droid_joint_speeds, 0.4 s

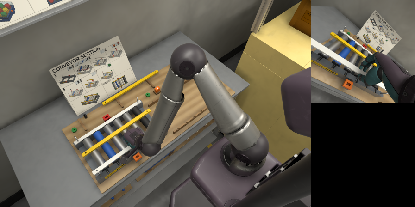R joints -17 48 33 123 63 -50 -36, 413 256 159, 7 0 -100, 100 1 7, 13, tips 15 33 124, 23 60 125, 6 60 125, -11 43 56, -22 42 51. Torso joints 878. Base. Camera 8 420 1130, 44 -33 -83, -61 -79 -1

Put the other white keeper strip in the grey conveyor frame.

[0.00, 0.03, -0.01, 0.00, -0.03, 0.01, 0.02, 1.00, 0.000, 0.000, 0.000, 0.000, 0.000, 0.000, 0.000, 0.000, 0.000, 0.000, 0.000, 0.000, 0.000, 0.000, 0.000, 0.000, 0.000, 0.000, 0.000]
